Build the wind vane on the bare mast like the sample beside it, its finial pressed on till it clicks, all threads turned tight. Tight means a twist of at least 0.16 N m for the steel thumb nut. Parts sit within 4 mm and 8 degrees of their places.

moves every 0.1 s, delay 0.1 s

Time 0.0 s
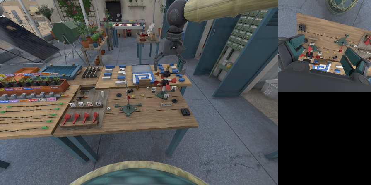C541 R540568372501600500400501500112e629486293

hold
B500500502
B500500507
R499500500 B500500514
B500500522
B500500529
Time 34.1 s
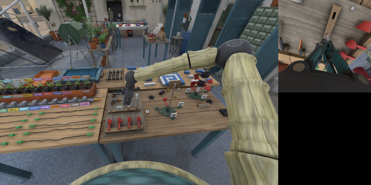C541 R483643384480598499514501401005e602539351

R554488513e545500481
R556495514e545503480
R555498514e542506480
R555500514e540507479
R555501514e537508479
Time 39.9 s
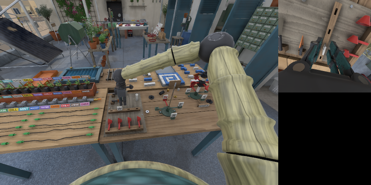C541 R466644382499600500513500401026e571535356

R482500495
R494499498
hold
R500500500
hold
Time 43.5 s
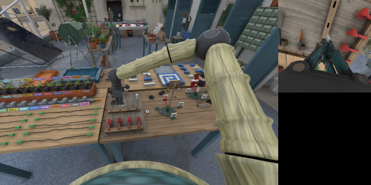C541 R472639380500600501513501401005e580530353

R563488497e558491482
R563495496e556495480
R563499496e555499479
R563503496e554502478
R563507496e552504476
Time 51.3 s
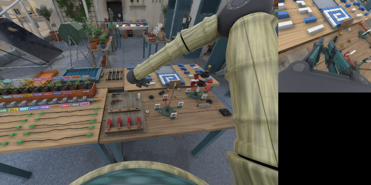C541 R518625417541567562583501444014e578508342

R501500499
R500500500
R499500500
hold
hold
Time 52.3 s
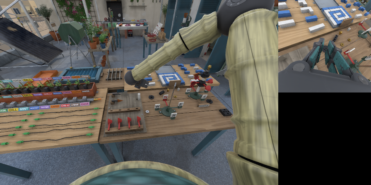C541 R512624410539567564585500448028e575505341

R475513489501486500500e493504504
R479532511501484499500e492521515
R485541524501484499500e495528518
R492538527502486500500e498526516
R496526521502490500500e500521512
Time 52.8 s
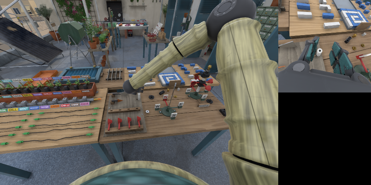C541 R502638414521565573596500473043e572514346

R497518514501494500500e501516509
R499509508
R500503502
hold
hold
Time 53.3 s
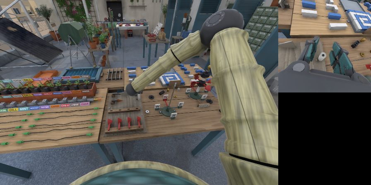C541 R501643418517564575597500478043e572519349

R501508499
R503516497
R503522497e499516508
R501524498e498519509
R500521499e497515507
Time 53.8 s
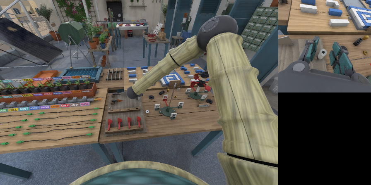C541 R503652417517564575597500478043e571525352

R500513499e497509504
R500505499e499504502
hold
hold
R500500500500500500471
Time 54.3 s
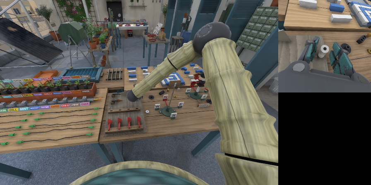C541 R503656417517564575597500478043e570527353

hold
hold
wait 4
R499500500
hold
hold
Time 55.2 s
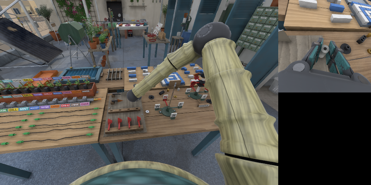C541 R502656417517564575597500478020e570527353

hold
R499489499
R501476499e505482491
R509463495499504500500e512473486
R517455491498509501500e517467481
R524451488497512501500e520463477
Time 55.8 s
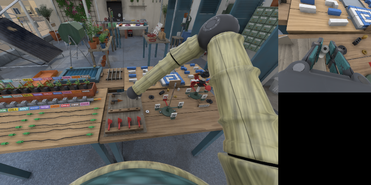C541 R505644415520565574596500474020e575516347

R528451486497514501500e521465476
R530451485498515501500e520468475
R530452485498517500500e518470474
R531453485498518500500e516472475
R532453485498519500500e516473474
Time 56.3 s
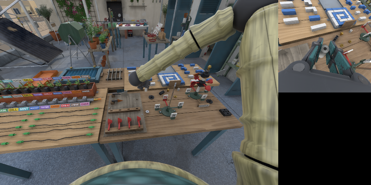C541 R521617408537568563586501448020e586498333

R532453484499519499500e514475474
R532454484500519499500e513477474
R533455483500518498500e513478474
R535456482500518498500e514480474
R538459481501517498500e516482473
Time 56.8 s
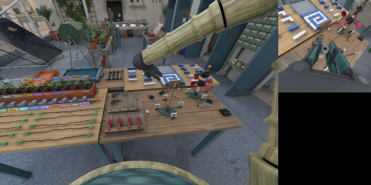C541 R537594400555568548566500425020e593488321

R541464480501516497500e518484473
R543475479501515497500e520489475
R543486480501513497500e521493478
R534497484500509498500e516497486
R522505490500505499500e511500494
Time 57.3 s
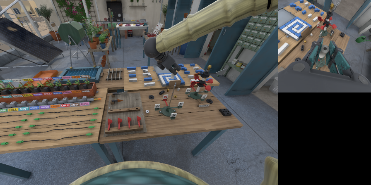C541 R560578389569565532543500410020e605481307

R510505495
R503502499500501499500
hold
hold
R493500493501500499500
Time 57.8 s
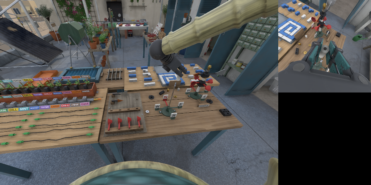C541 R566579386571564529538500408020e608481305

R488501488
R489501489501500499500
R494502494
R499504498
R500505500
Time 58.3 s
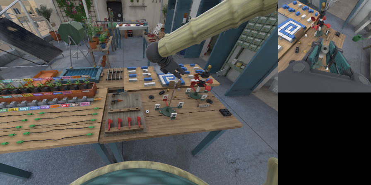C541 R562580382572563530538501408020e604479305

R499505500e502504504
R499504500
R500506500
R500507500
hold
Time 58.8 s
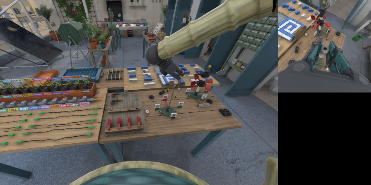C541 R562583382572563530538501408020e604481307

hold
R500500499
hold
R500501500
R500507498502500500500
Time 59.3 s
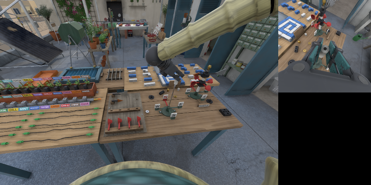C541 R562584382572563530538501408020e604481307

R500513497503500501500
R500513497e502505506
R500510499
R499507501497500499500
R498504502496500499500
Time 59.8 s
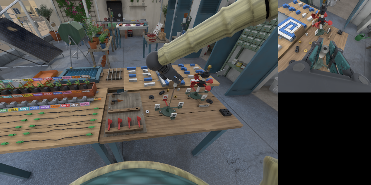C541 R562590382571563532538503408020e603483310

R498502502
R499500502499500500500
hold
hold
R499511499501500500500
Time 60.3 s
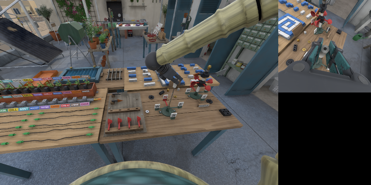C541 R562591383572563529538499408020e602483312

R500523498e497509512
R500534499501500500500e496515519
R499539500e493518523
R499541500e491519524
R499542499e492520524
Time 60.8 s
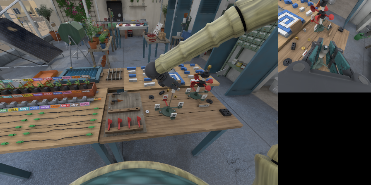C541 R562607382572563530538501407020e599491322

R499542499e492522524
R499542500e491523524
R499541500e491524523
R499541500e491525522
R500536500e492522519
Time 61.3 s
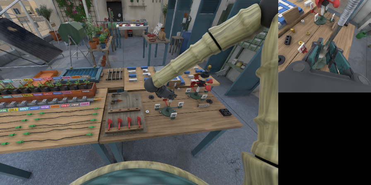C541 R562630382572563530538501407020e594504335

R500530500e493520516
R499520500e496514511
R499512499e498509507
R500505500
hold
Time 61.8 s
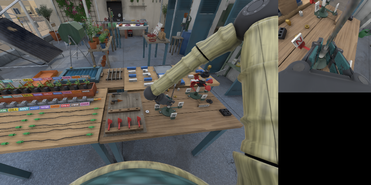C541 R562642382572563530538501408020e591511341

hold
R500502500500500500516
hold
hold
hold
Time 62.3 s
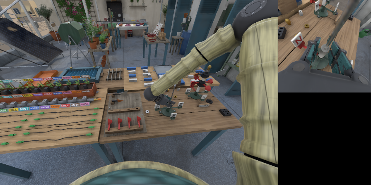C541 R562643382572563530538501408036e591511341

R495495497
R488489495
R478480494500501500500
R468471495500503501500e485486494
R468467507500506501514e486489495
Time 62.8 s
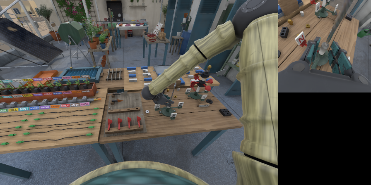C541 R555637380572563529537501407036e586506339

R476471527499508501500e487496500
R491482543499511501500e492506506
R509496550499512501500e500516511
R524508549499512501500e506523514
R533515544500513501500e509526514
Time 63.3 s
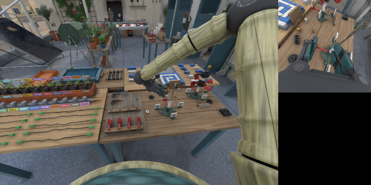C541 R550627399575565514519500402050e584511342

R537521537500513500500e510529514
R541524534501513500500e511531514
R543527530501513500500e511531513
R545529527500513499500e511534513
R544529523500511499500e510533512
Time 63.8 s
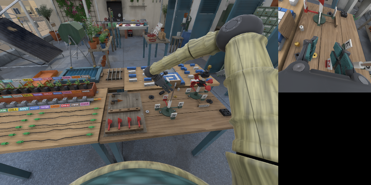C541 R571639419575566494493500400050e589528350

R542529519500509499500e511532510
R536524515501507499500
R526518510501504499500
R515510505500502499500
R506504501
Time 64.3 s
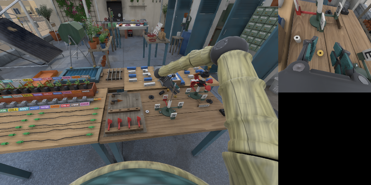C541 R589651428574565483478500402050e593540354

hold
hold
hold
R501508499
R502516498
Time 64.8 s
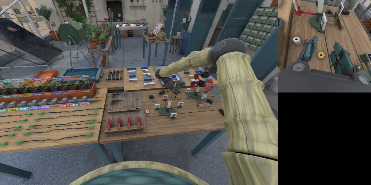C541 R590652428575564483478500402050e593541354

R502523499e501515504
R501524499e501518505
R500520499
R499513500
hold
